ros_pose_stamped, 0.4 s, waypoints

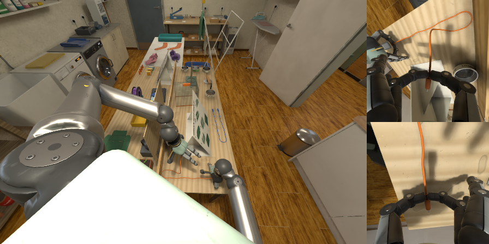R 395 -4 28, 5 2 -100, 86 51 6, 1, tips 0 -13 129, 23 84 142, 0 6 130, -23 84 142. L 365 198 190, 15 -21 -97, -6 97 -22, 1, tips 0 12 129, 23 -86 141, 0 -6 131, -23 -86 141. Base. Camera 118 43 837, 53 34 -78, 53 -85 0
right_pose: {position: {x: 0.3952, y: -0.0044, z: 0.0284}, orientation: {x: 0.495, y: 0.869, z: 0.023, w: 0.016}}
right_gripper: {position: 0.0014}
right_thumb: {thumb_x: 0.0000, thumb_y: -0.0130, thumb_z: 0.1287}
right_index: {index_x: 0.0230, index_y: 0.0841, index_z: 0.1420}
right_middle: {middle_x: 0.0000, middle_y: 0.0061, middle_z: 0.1305}
right_ring: {ring_x: -0.0230, ring_y: 0.0841, ring_z: 0.1420}
left_pose: {position: {x: 0.3654, y: 0.1981, z: 0.1899}, orientation: {x: -0.038, y: 0.991, z: -0.107, w: 0.072}}
left_gripper: {position: 0.0006}
left_thumb: {thumb_x: 0.0000, thumb_y: 0.0124, thumb_z: 0.1286}
left_index: {index_x: 0.0230, index_y: -0.0859, index_z: 0.1407}
left_middle: {middle_x: 0.0000, middle_y: -0.0059, middle_z: 0.1309}
left_ring: {ring_x: -0.0230, ring_y: -0.0862, ring_z: 0.1410}
base: {forward: 0.0000, left: 0.0000, turn_left: 0.000}

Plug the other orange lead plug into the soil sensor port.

right_pose: {position: {x: 0.4080, y: -0.0310, z: 0.0899}, orientation: {x: 0.435, y: 0.899, z: 0.019, w: 0.057}}
right_gripper: {position: 0.0000}
right_thumb: {thumb_x: 0.0000, thumb_y: -0.0087, thumb_z: 0.1267}
right_index: {index_x: 0.0230, index_y: 0.0796, index_z: 0.1443}
right_middle: {middle_x: 0.0000, middle_y: -0.0006, middle_z: 0.1266}
right_ring: {ring_x: -0.0230, ring_y: 0.0796, ring_z: 0.1443}
left_pose: {position: {x: 0.3848, y: 0.1773, z: 0.2180}, orientation: {x: -0.048, y: 0.989, z: -0.096, w: 0.101}}
left_gripper: {position: 0.0000}
left_thumb: {thumb_x: 0.0000, thumb_y: 0.0087, thumb_z: 0.1266}
left_index: {index_x: 0.0230, index_y: -0.0853, index_z: 0.1414}
left_middle: {middle_x: 0.0000, middle_y: -0.0006, middle_z: 0.1275}
left_ring: {ring_x: -0.0230, ring_y: -0.0859, ring_z: 0.1408}
base: {forward: 0.0000, left: 0.0001, turn_left: 0.000}
